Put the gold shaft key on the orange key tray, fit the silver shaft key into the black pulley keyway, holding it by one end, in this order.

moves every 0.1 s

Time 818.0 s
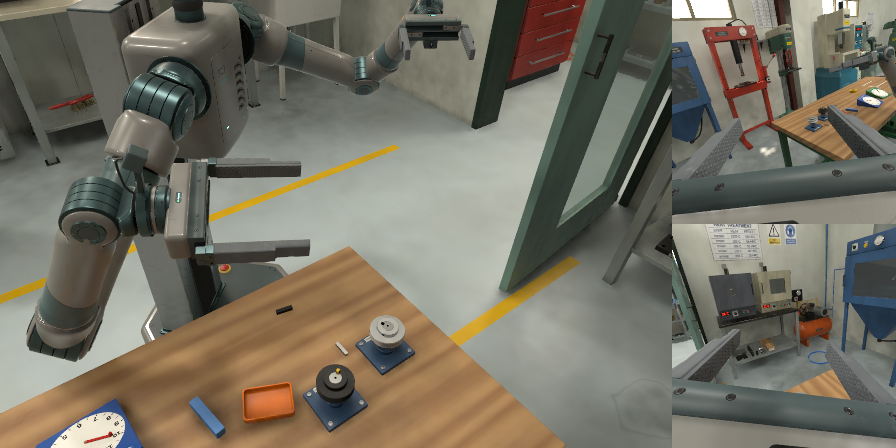C540 R489602380599507516514524404128e382670381 L556597510498507400400502502128e519654621

R499499501 L499499501
R499496501 L499496501
R499490501e500490499 L499490501e500491499
R499480501e501481499 L499480501e500482499
R499471501e501473499 L499472502e501474499
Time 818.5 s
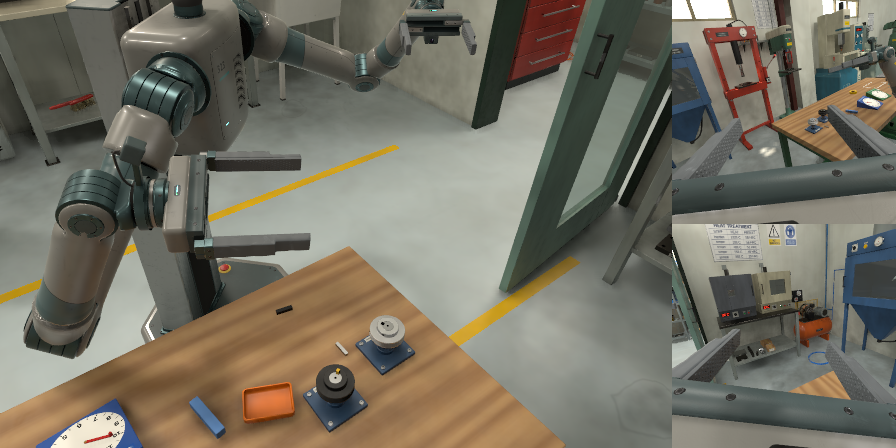C540 R489598380598507516514524404128e382667381 L556592510498507400400502502128e520652620

R498466502e501469496 L498467502e502469499
R499468502e501470496 L499468502e502471499
R499472502e500473498 L499472501e501473500
R499475501e500475500 L499475501e500476500
R499478501e500478503 L499479501e498479500
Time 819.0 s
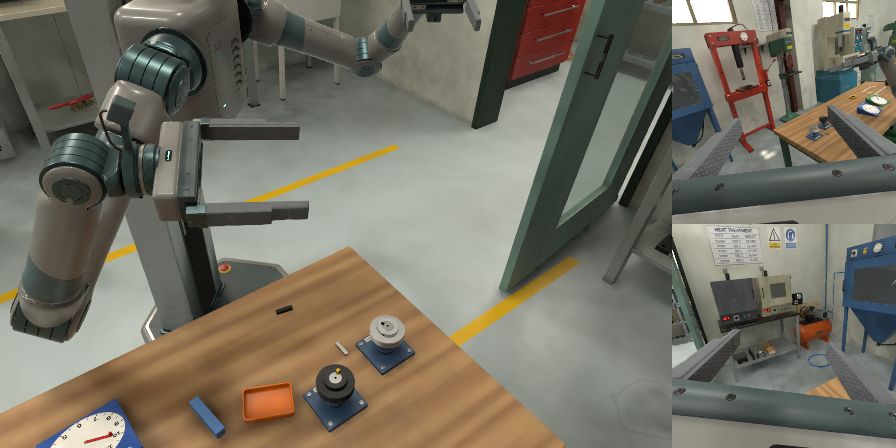C540 R489585380598507516514524404128e383655380 L556580510498507400400502502128e520639621

R499485501e499485505 L499486501e497485500
hold
hold
hold
hold
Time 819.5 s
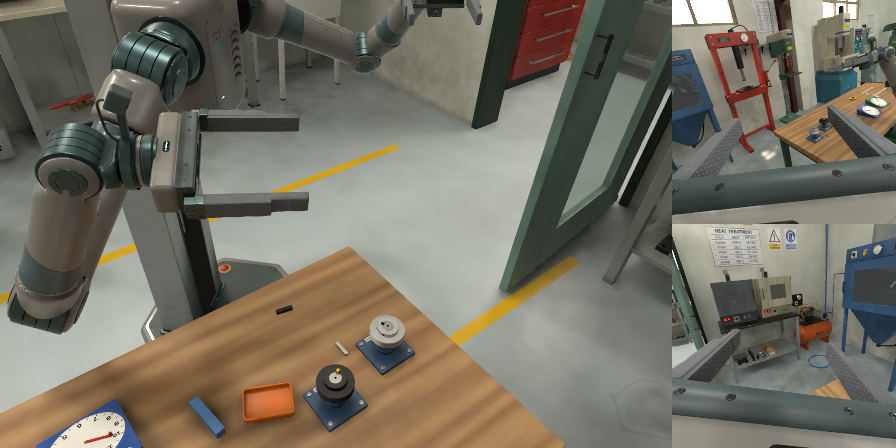C540 R489583380598507516514524404128e382651381 L556578510498507400400502502128e519636621

hold
L498498502
R500500501
R503506498500502502500
R508515493501504506500
R514527487501507510500e489488496
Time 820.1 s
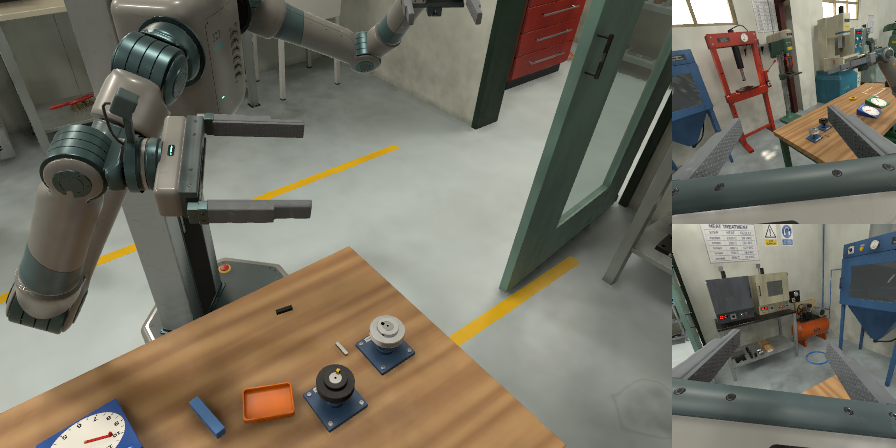C540 R491586378599511513510525404128e382651381 L555578510498507400400502502128e519635621

R518538481501510513500e484484494
R519549477500512516500e481480494
R518557475500514518500e480476492
R515564474498515519500e480474492
R511568474497516519500e480473492
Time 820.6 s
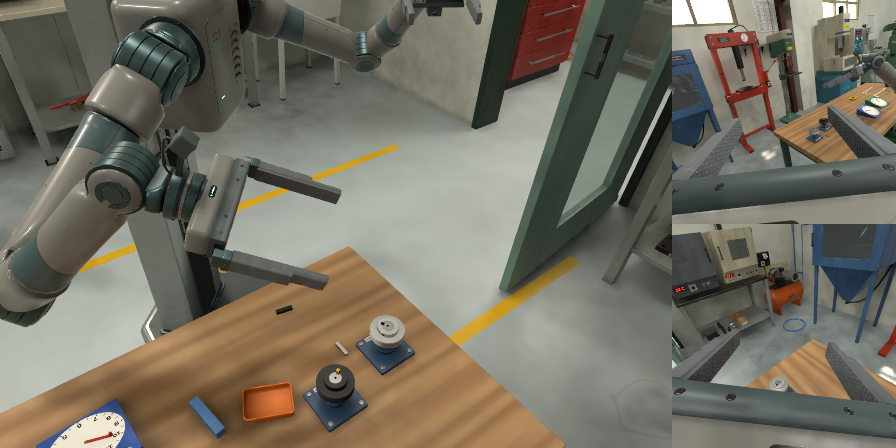C540 R500609368594535495486524404128e374643379 L555578510498507400400502502128e519635621

R506569475495515519500e482472491
R501567478494514518500e484471491
R497562481493512516500e487472491
R494555485492510514500e489473491
R492547489492508511500e491477493
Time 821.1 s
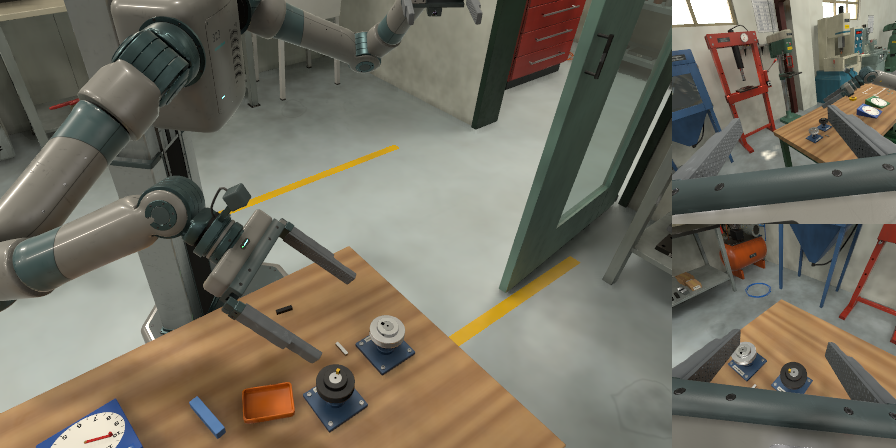C540 R500637359580554474464509407128e367632375 L555578510498507400400502502128e519635621

R491538493493506509500e494480494
R492528496495504507500e496486495
R494517498e499490496
R497508500e500494497
hold
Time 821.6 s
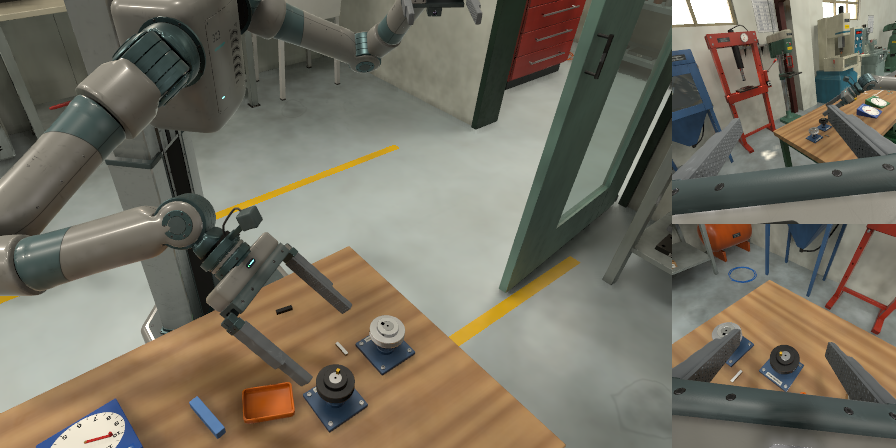C540 R498647357575558468460501408128e365626374 L555578510498507400400502502128e519635621

hold
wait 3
R498497502499500500500
hold
hold
hold
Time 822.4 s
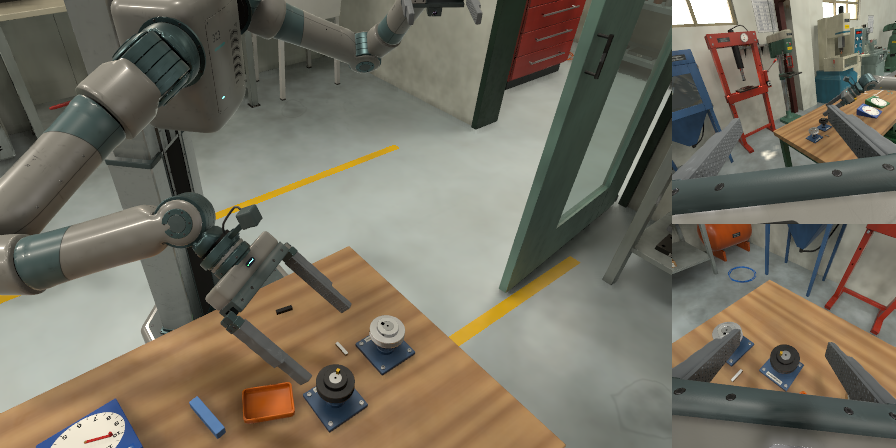C540 R498647357575558467460500408128e364626374 L555578510498507400400502502128e519635621

R504509499500500500460
R509519497500500500460
R513527495500500500460
R513528494500500500460e512505496
R509522496500500500460
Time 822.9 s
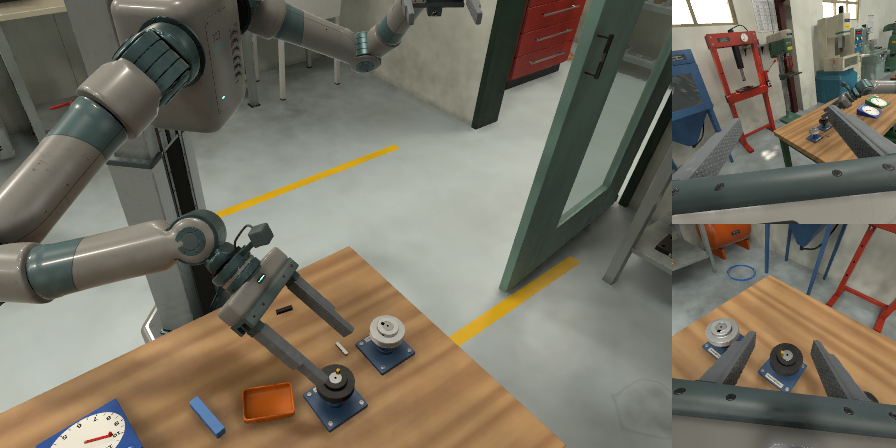C540 R502655355574558467460500408067e367628373 L556578510498507400400502502128e519635621

R505516498500501500460
R501509500500500500476
R500505501
R499502501500500500500
hold
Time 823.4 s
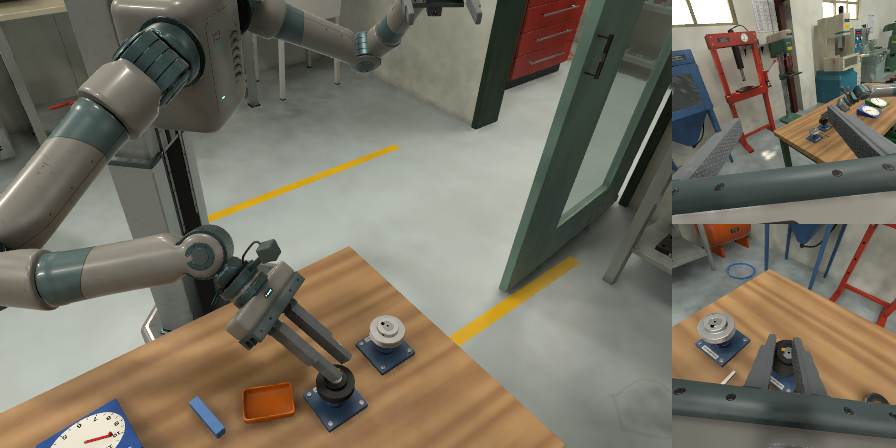C540 R503660355574558467460500409024e368629373 L555578510498507400400502502128e519635621

hold
R499498501500500500492
R499499501
R499499501500500500484
hold
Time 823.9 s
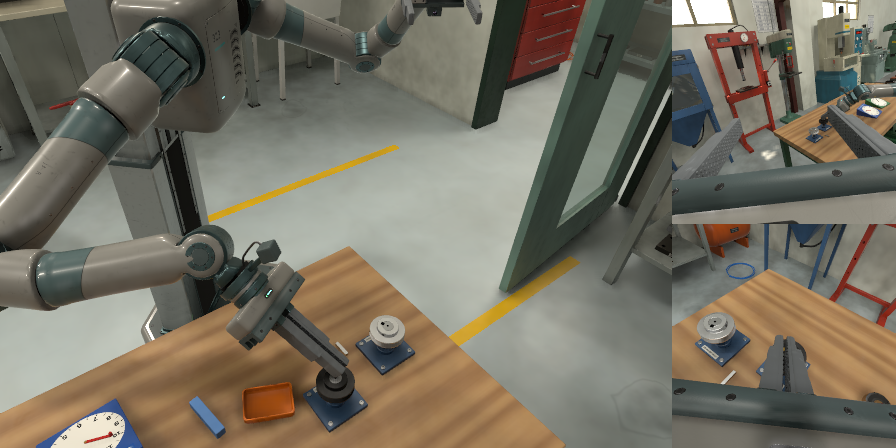C540 R503660355574559467459500409004e368630373 L555578510498507400400502502128e519635621

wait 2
R499495501
R499490501
R500484501
R500481501e503490494
R499478501e503489494
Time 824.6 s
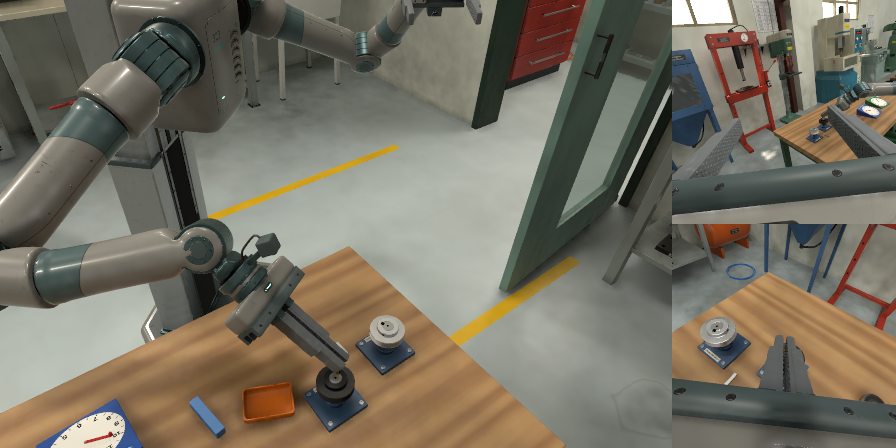C540 R503656355574559467459500409004e369628373 L555578510498507400400502502128e519635621

R498478500e503488494
R494482500503501504500
R488489498507502509500
R481497497511504516500
R475505496515505522500e521478482
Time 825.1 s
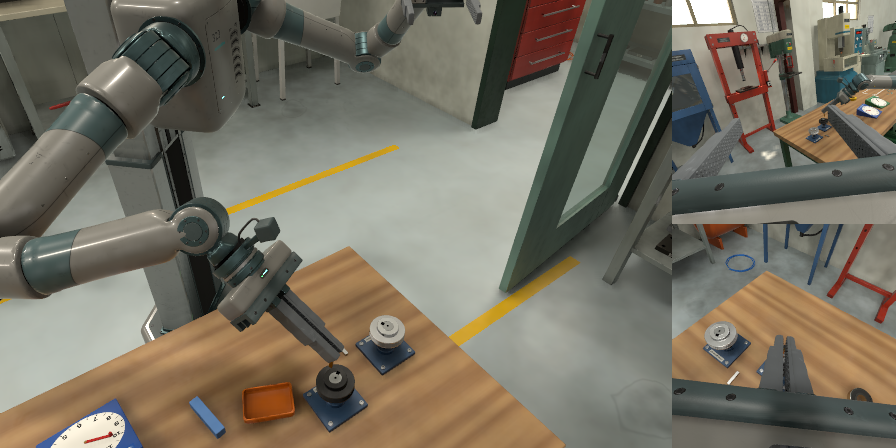C540 R500650354568567470457503410004e370621369 L555578510498507400400502502128e519635621

R471511495517506526500e526478481
R469514495518506528500e529473480
R468517495517507529500
R468519495517508529500
R469523495516508529500
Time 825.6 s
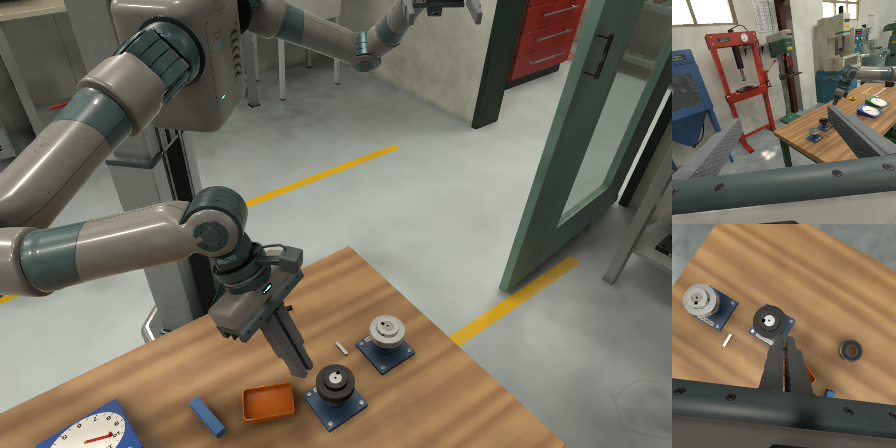C540 R487657351533593485447506415004e381610361 L555578510498507400400502502128e519635621

R470526495515508528500
R474528496511507523500e529477488
R480526497508505518500e522485492
R488517499504503510500e516492495
R494508500e508494497
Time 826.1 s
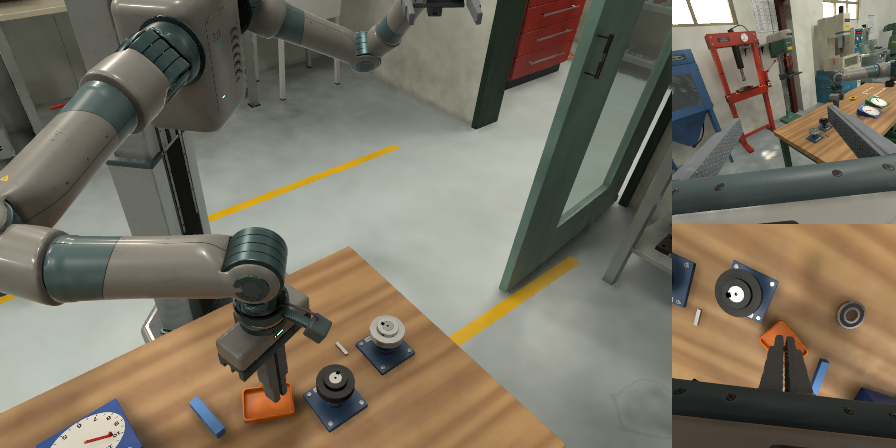C540 R478669349501600500439500421004e392601357 L556578510498507400400502502128e519635621

hold
hold
hold
R500505501
R500512501
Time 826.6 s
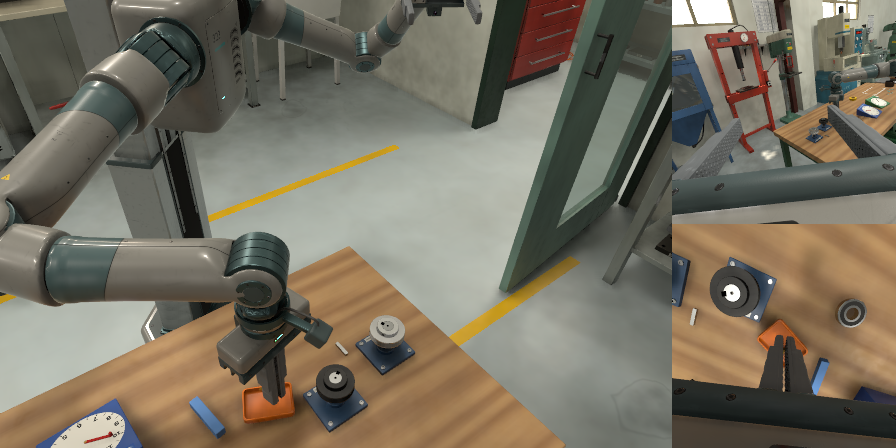C540 R477669349500600500438500421004e392601357 L555578510498507400400502502128e519635621

R499514501
R499512501
R499508501
R499505501500500500512
hold
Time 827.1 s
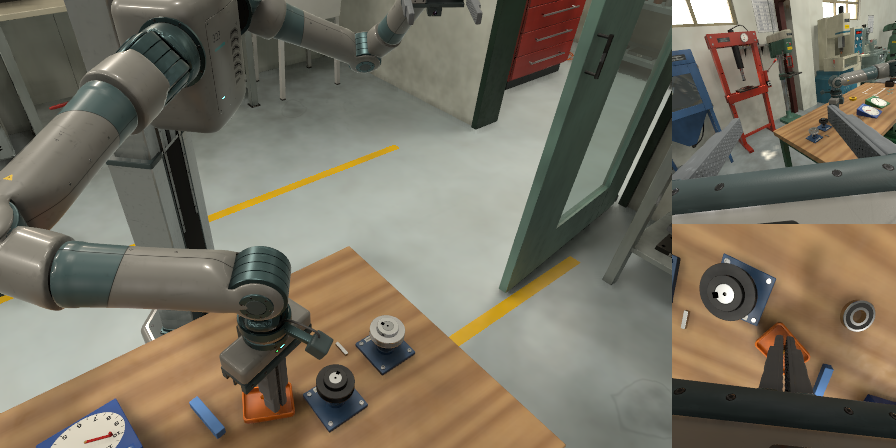C540 R477675349500600500438500421005e393601356 L555578510498507400400502502128e519635621

hold
hold
hold
hold
R504491506497501497510
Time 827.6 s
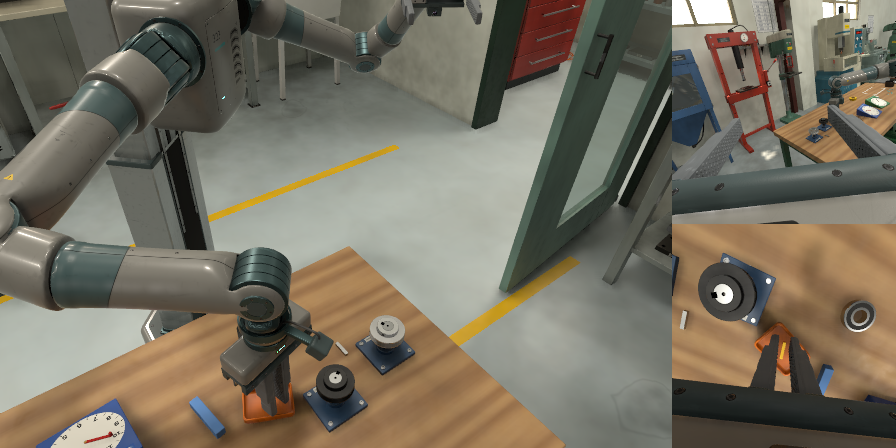C540 R477675349500600500438500421016e393600356 L555578510498507400400502502128e519635621

R509484513493503494500
R517481523487505490500
R522484531483507487500
R527489537481508484500
R528492538480508482500
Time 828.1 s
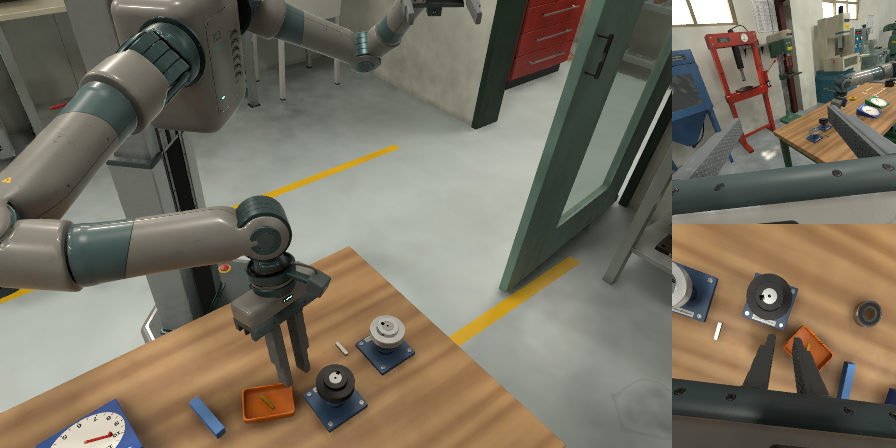C540 R484670358513597481432495427026e392602357 L555578510498507400400502502128e519635621

R529495539481507481500
R528497538481507481500
R526500536483506481500
R524501533485506482500
R520503529488505484500
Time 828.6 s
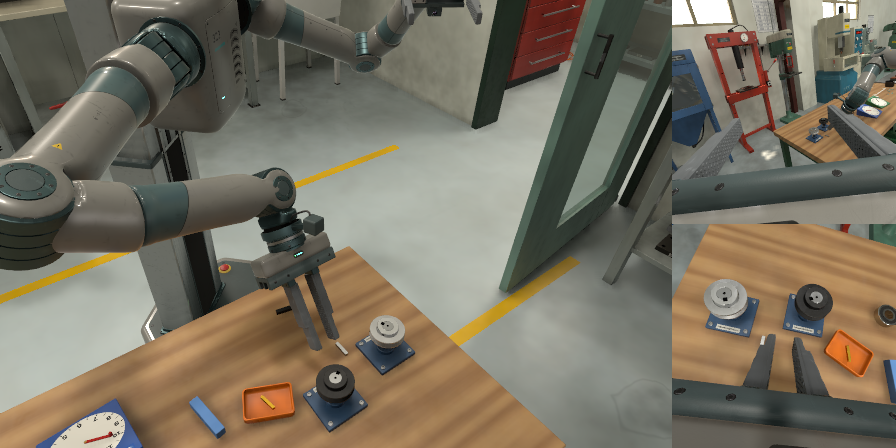C540 R496669373535581453424496436026e412585353 L555578510498507400400502502128e519635621

R517506525490504487500e595460509
R513507520493502490500e578477512
hold
hold
hold
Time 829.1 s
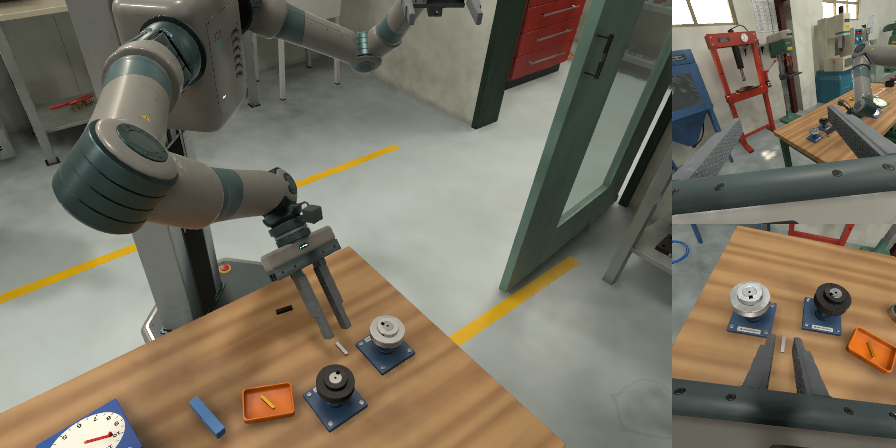C540 R501672380543571444421500438026e439575357 L556578510498507400400502502128e519635621

hold
hold
R500499501
R500500501500501500496
R501505499e513497504
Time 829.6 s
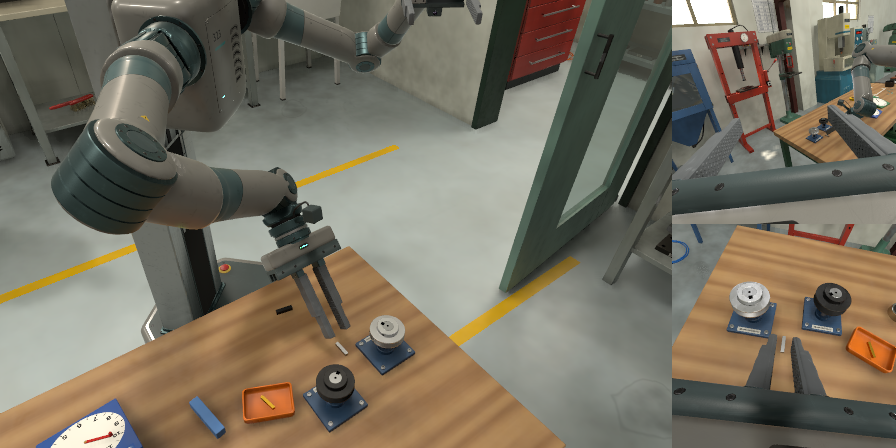C540 R502672380543571444421500439022e440575357 L556578510498507400400502502128e519635621

R503512496e521492506
R504514495e524492508
R504513496e522493507
R501509498e517495506
R500506499e515496506
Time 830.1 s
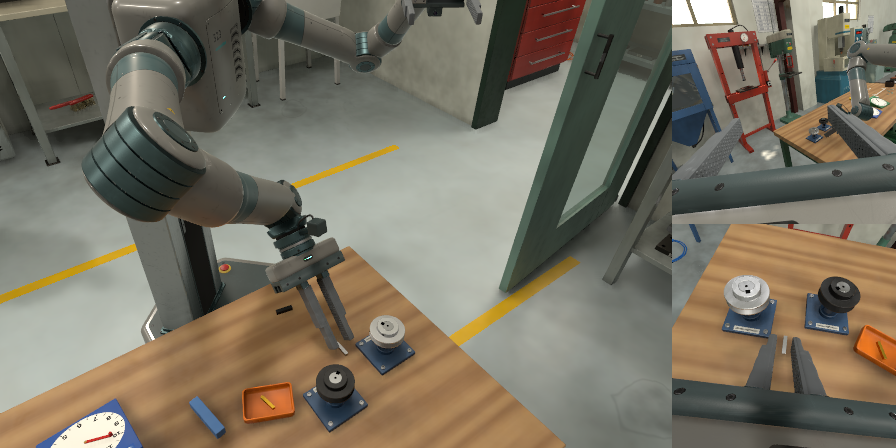C540 R503677379543571444421500439022e447572360 L556578510498507400400502502128e519635621

Re510496504
hold
R499499501
R499499501500500500494
hold
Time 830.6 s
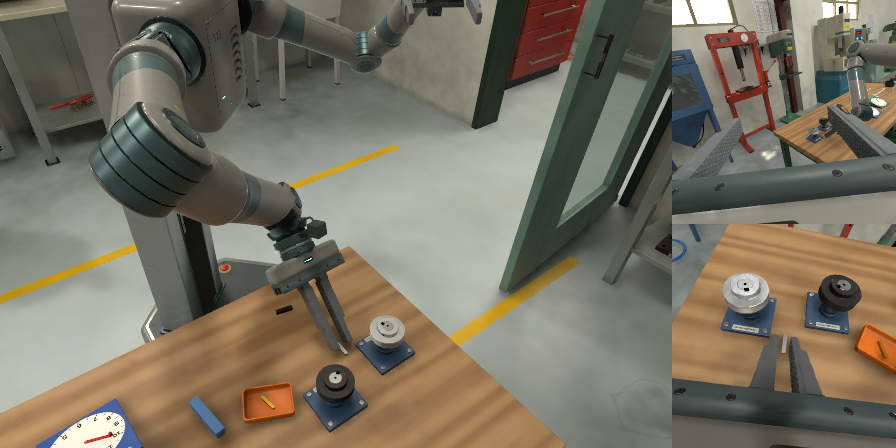C540 R503678378543571444421500439016e449571360 L555578510498507400400502502128e519635621

R499500501
hold
hold
hold
R499499501500500500484
hold
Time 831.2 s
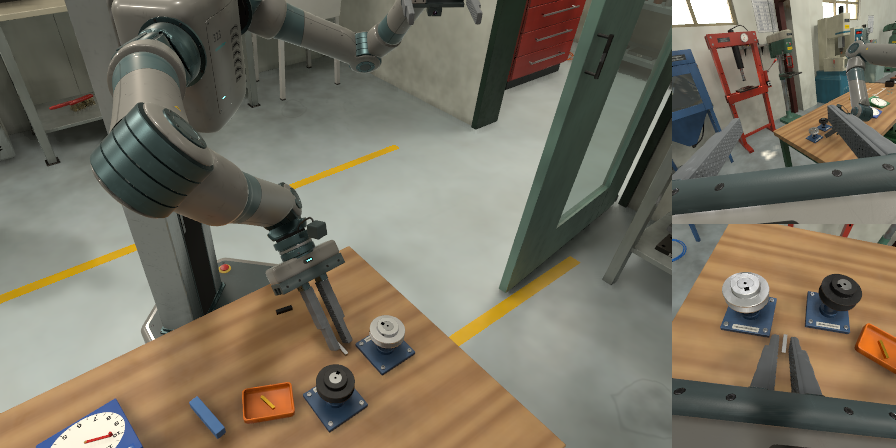C540 R503678379543571444421500439011e449571360 L556578510498507400400502502128e519635621

hold
hold
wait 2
R499492501
R499484500499499501500
R499472498497496506500e492475502
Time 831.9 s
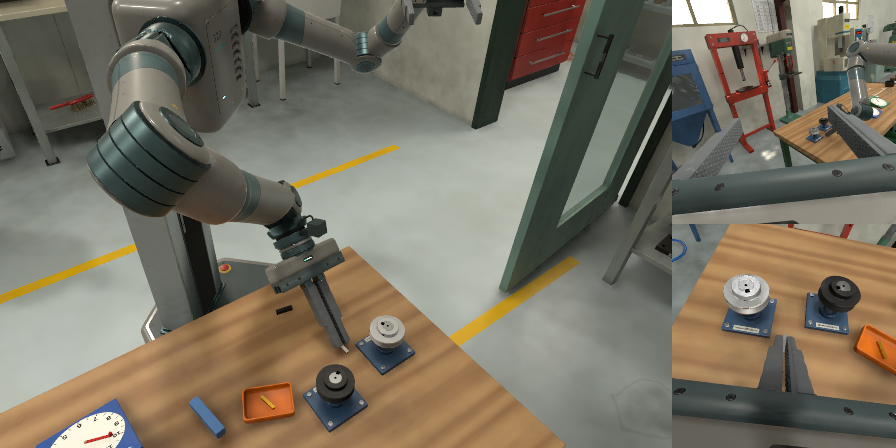C540 R503676379543571444421500439005e448570360 L556578510498507400400502502128e519635621

R498464494493491513500e495460507
R499461490489483524500e504442516
R498464486485476533500e518431528
R498469483484471539500e529425539
R498475483485469542500e536428547
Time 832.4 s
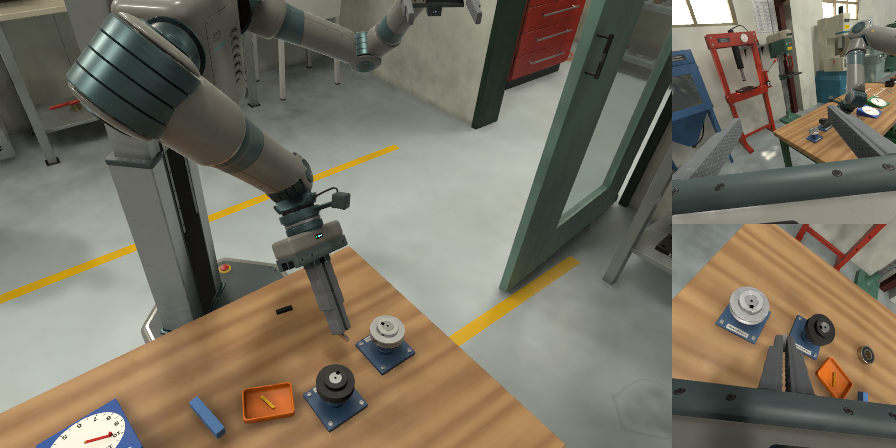C540 R503662374533575442446465423005e450547367 L555578510498507400400502502128e519635621

R498479483487469541500e537436552
R498483483490470540500e534449549
R498485484492470539500e526463540
R498488484494471538500e526470538
R498490485496470538500e524478534
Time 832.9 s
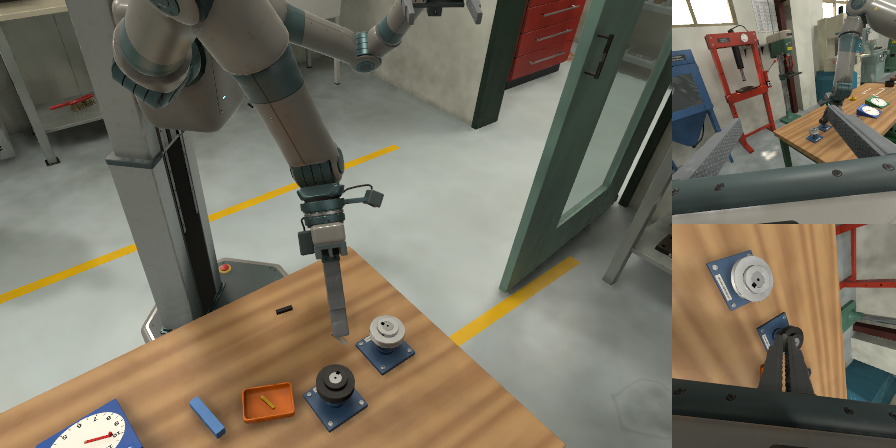C540 R502655367513579440514439422005e462526386 L556578510498507400400502502128e519635621

R498491485498470537500e518487524
R498492485499470537500e511496511
R498493485501470537500e505504499
R497495484502470536500e499513488
R498499487503474532500e494520478
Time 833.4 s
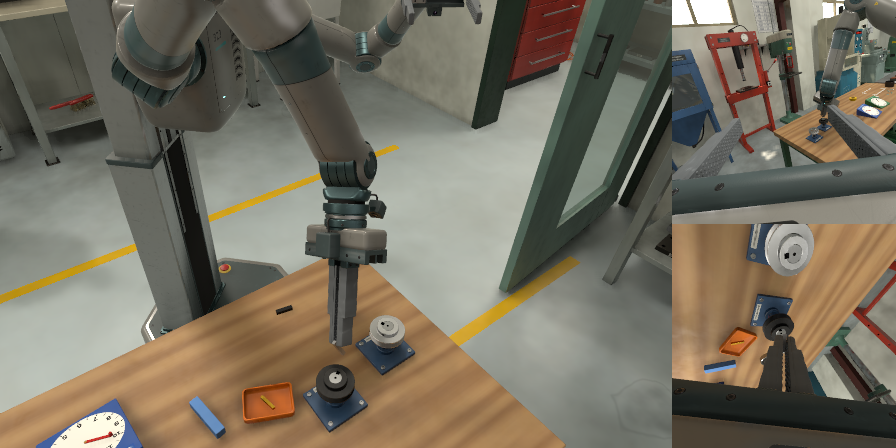C540 R502652360495580441574463444005e465523391 L556578510498507400400502502128e519635621

R497502489503479526500e492525474
R498502493502486517500e495520481
hold
hold
hold
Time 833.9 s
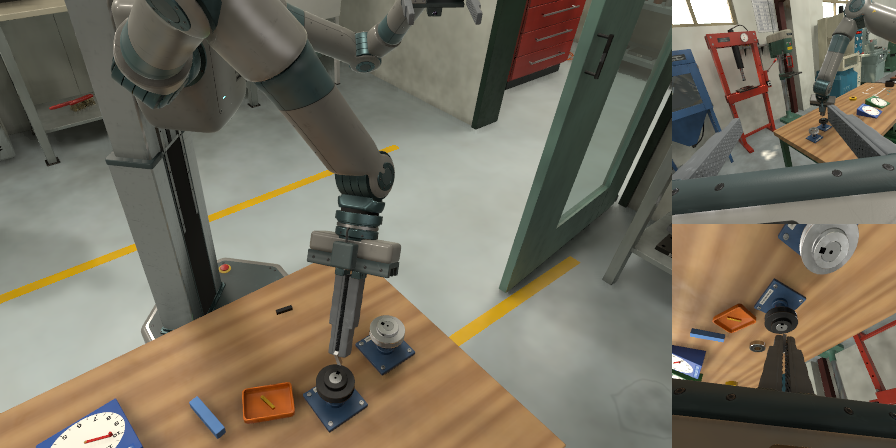C540 R502653356487580441590484459005e462530384 L556578510498507400400502502128e519635621

hold
R499506501e501511493
R500513501e500521486
R499516501e499525483
R499512500e499521486
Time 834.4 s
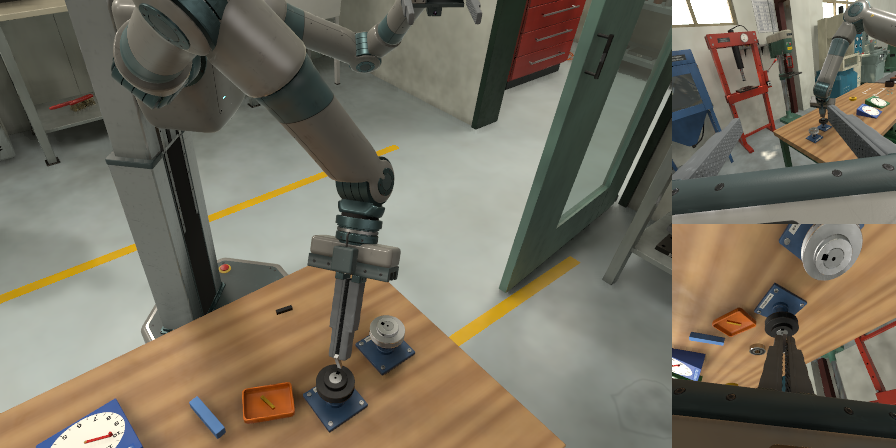C540 R502656357487580441590484459005e462535380 L555578510498507400400502502128e519635621

R499507500e498516489
R499504501e497513491
Re499509494
hold
hold
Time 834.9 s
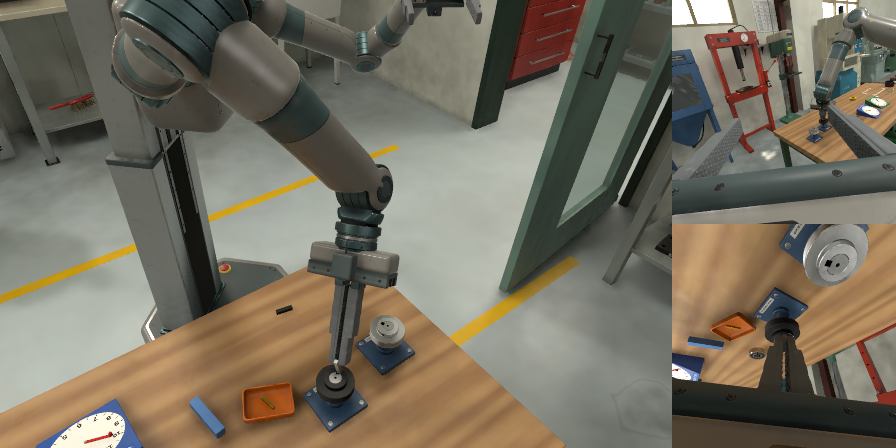C540 R502659357487580441590484459005e460539376 L555578510498507400400502502128e519635621

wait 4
R499500500
hold
hold
R499500499
R498499498
R497499497
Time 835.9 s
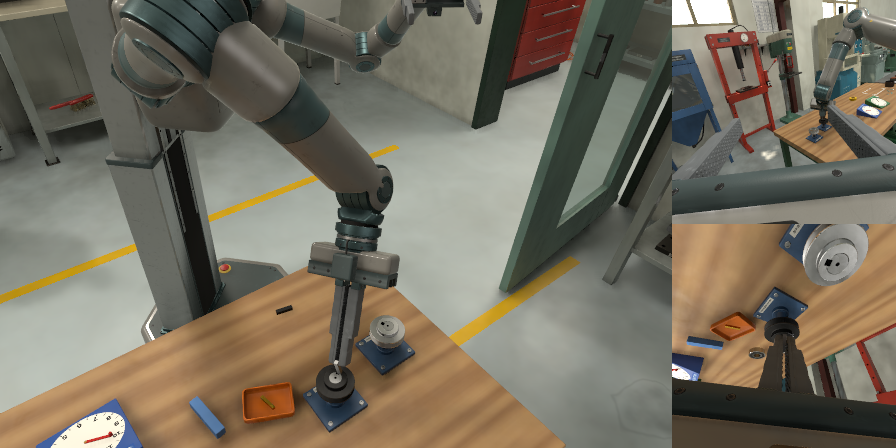C540 R502659356487580441590484459005e460539376 L556578510498507400400502502128e519635621

R497499498
R496500500500501501500
R496500501499501502500
R498500501498500507500e515508504
R500501501496500512500e525516506
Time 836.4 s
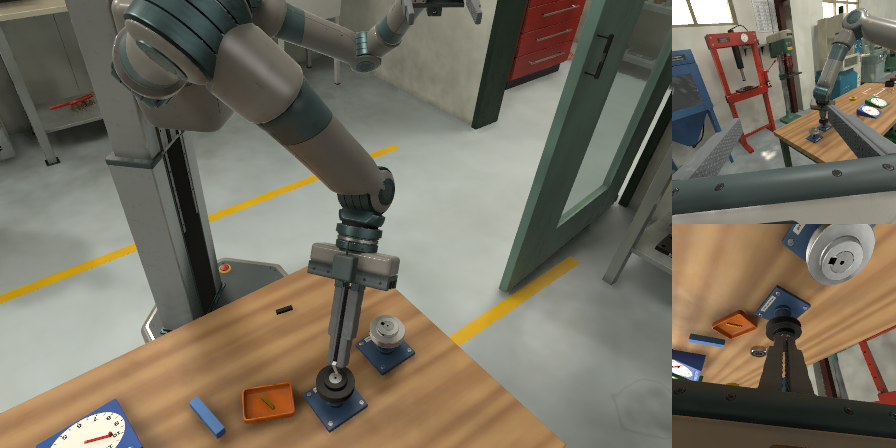C540 R501659356484578440590488459005e461540376 L555578510498507400400502502128e519635621

R502501502495500515500e531522507
R502502503494500515500e531524507
R502502503496500510500
hold
hold
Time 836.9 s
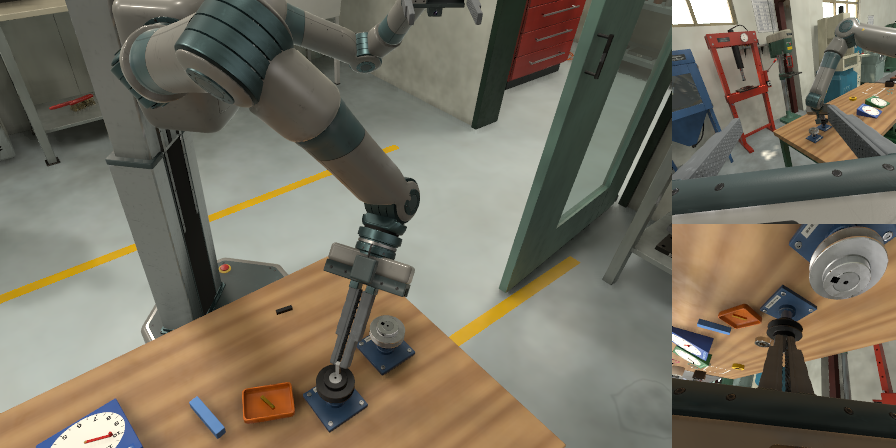C540 R502660356471571435591500459005e471547379 L556578510498507400400502502128e519635621

hold
L499499501
hold
hold
R500499501500500500504
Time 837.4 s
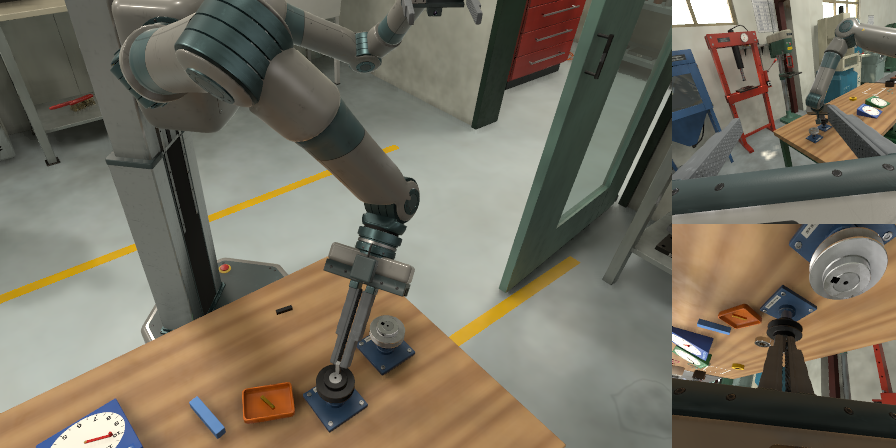C540 R502660357471571435591500459005e471547379 L556578510498507400400502502128e519635621

R500500501501500499500
R500501502507500497500
R500502502513499494500
R500502502518500492500 L498499501
R500502502519500491500
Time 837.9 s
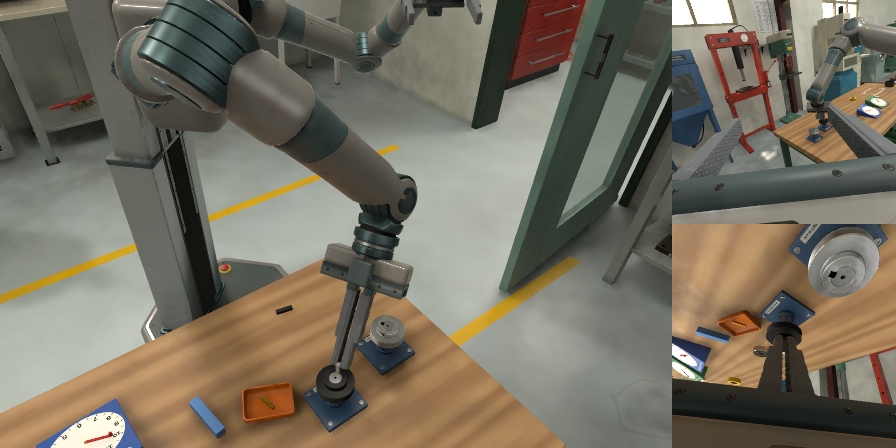C540 R502661357476581446591500459005e463547374 L555578510498507400400502502128e519635621

R500502503519500490500
R500501503519500490500
R500501503519500490500
R500501502520500491500
R500501502519500491500
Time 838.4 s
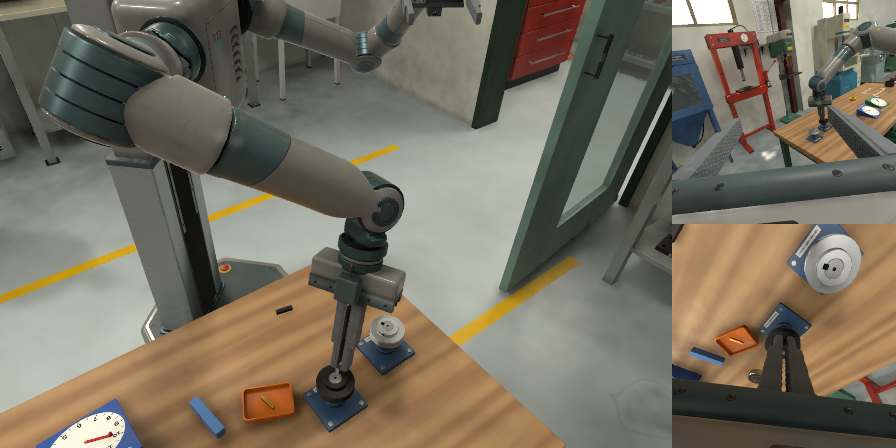C540 R503662358487594470591500459005e441552363 L555578510498507400400502502128e519635621

R500501502519500491500
R500502502519500491500
R500502501518500491500
R500501501512500494500
hold
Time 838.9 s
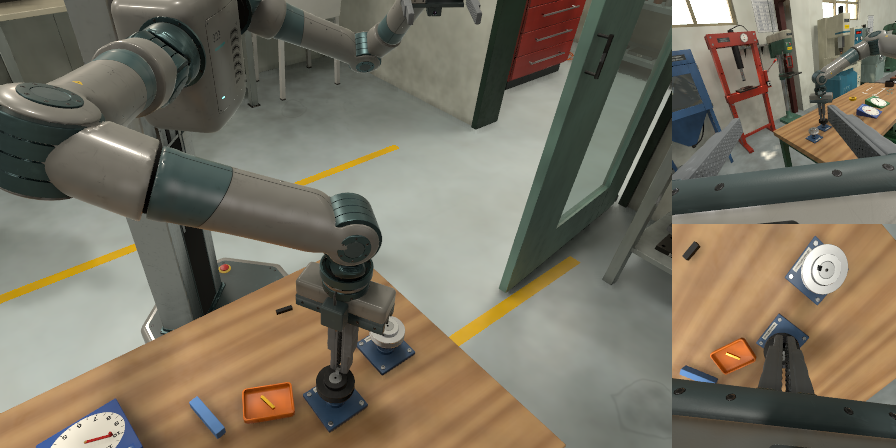C540 R503663358499600497591500459005e425563356 L555578510498507400400502502128e519635621

R499499500501499499500
hold
R499499500
L499499501
R499499500499500500519
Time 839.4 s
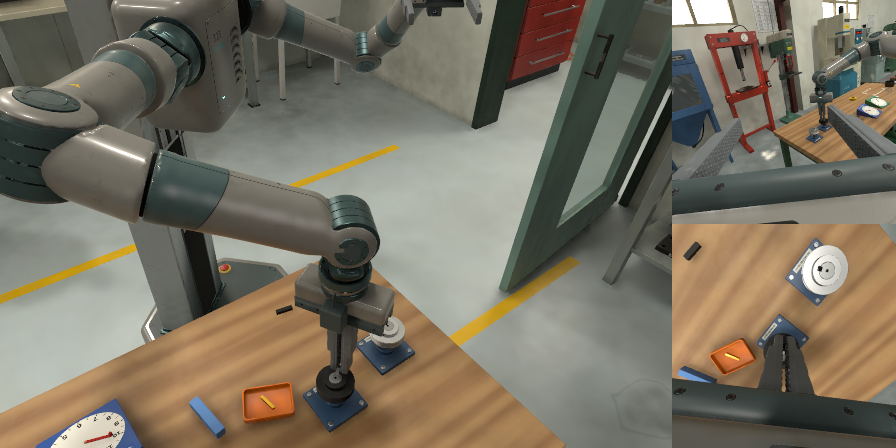C540 R503663358499600498592500460005e424564356 L555578510498507400400502502128e519635621

hold
R499499501
hold
R499497501500500500516
R499491501e501500500
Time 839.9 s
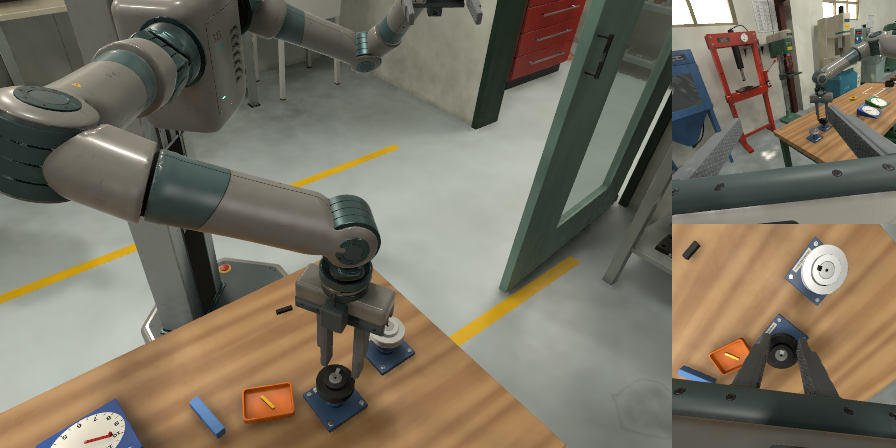C540 R503663358499600498592500460040e424564356 L556578510498507400400502502128e519635621

R499483501500500500520e499499500
R499470503
R500458505
R501453507
R502457508
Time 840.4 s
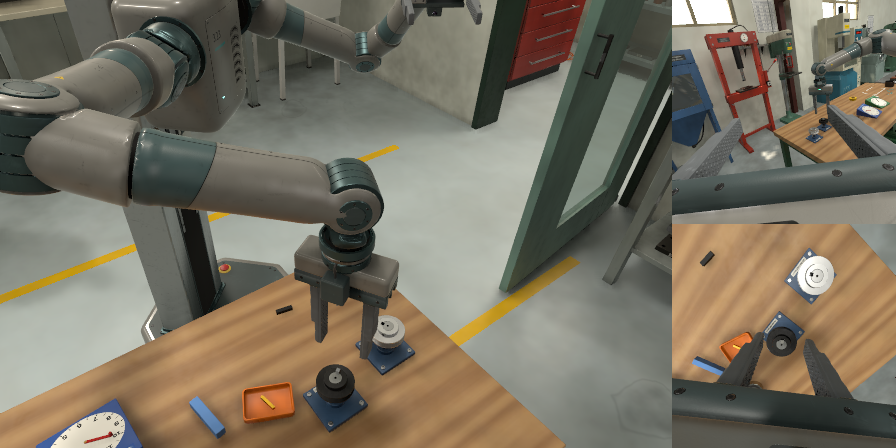C540 R503649359500600498592499460060e421562356 L555578510498507400400502502128e519635621

R501471506
R500485504
hold
hold
hold
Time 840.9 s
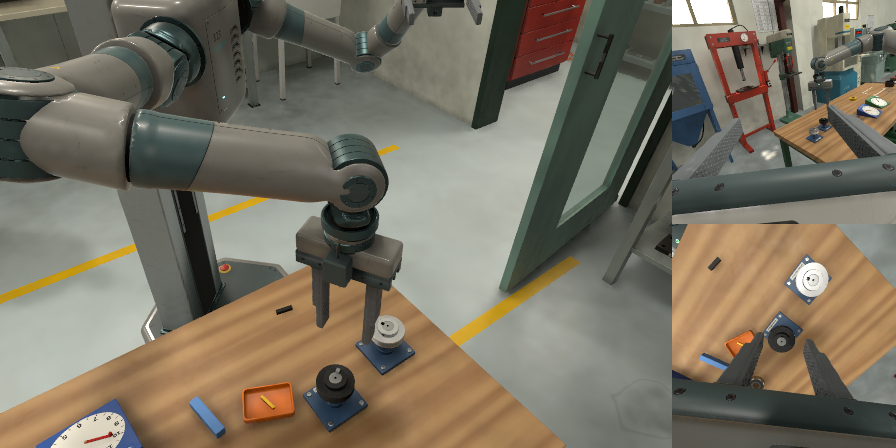C540 R504644360499600498592500460060e421559357 L556578510498507400400502502128e519635621

hold
hold
hold
hold
hold
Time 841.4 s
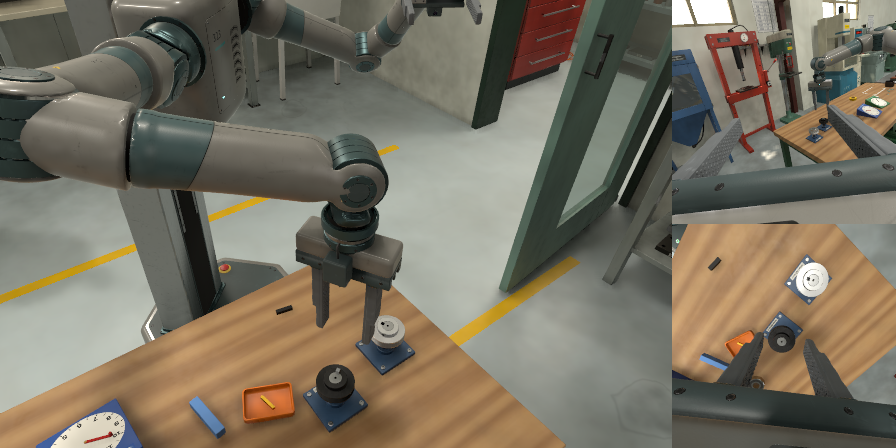C540 R504644360499600498592500460060e421559357 L556578510498507400400502502128e519635621

done
